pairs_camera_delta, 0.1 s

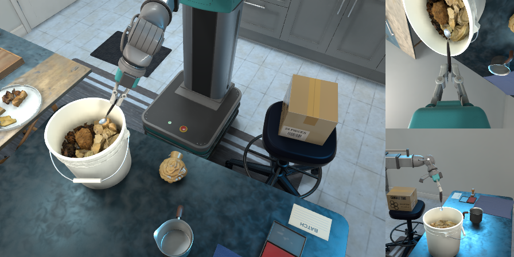R -208 -76 767, -50 72 49, 86 35 37, 4. Camera 925, 1 -60 -80

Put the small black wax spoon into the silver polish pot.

position x=+0 y=-12 z=-16 rotation rx=+0.4 ry=+0.6 rz=-0.5 grip=-4
